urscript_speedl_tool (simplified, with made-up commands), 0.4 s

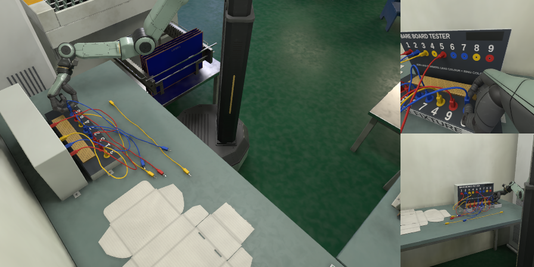R -587 935 894, 39 81 -44, -75 0 -67, 1, tips 18 42 128, 25 69 130, 8 55 74, -14 52 67. Base. Camera 1761, 0 78 63, 100 0 0

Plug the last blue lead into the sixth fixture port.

speedl(in_tool([-0.010, 0.002, 0.011, 0.00, 0.00, 0.00]), a=5)
rq_move(254)
set_thumb([0.000, 0.000, 0.000])
set_index([0.000, 0.000, 0.000])
set_middle([0.000, -0.002, 0.002])
set_ring([0.000, 0.000, 0.000])
set_base([0.000, 0.000, 0.000])
